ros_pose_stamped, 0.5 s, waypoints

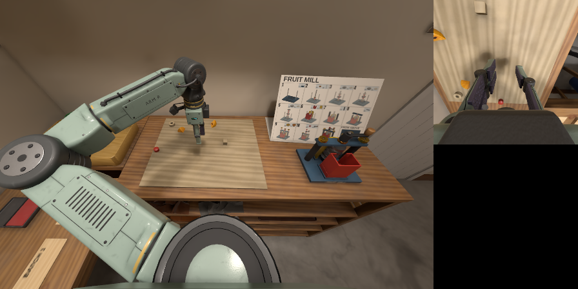R 647 73 921, 0 -1 -100, -100 -3 0, 39. Base. Head 0 49. Camera 234 0 1336, 66 0 -75, 0 -100 0
pose: {position: {x: 0.6468, y: 0.0730, z: 0.9215}, orientation: {x: 0.716, y: -0.698, z: 0.002, w: 0.004}}
gripper: {position: 0.0394}
base: {forward: 0.0000, left: 0.0000, turn_left: 0.000}
head: {pan: 0.002, tilt: 0.848}

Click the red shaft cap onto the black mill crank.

pose: {position: {x: 0.6620, y: 0.2611, z: 0.8778}, orientation: {x: 0.717, y: -0.698, z: -0.001, w: 0.000}}
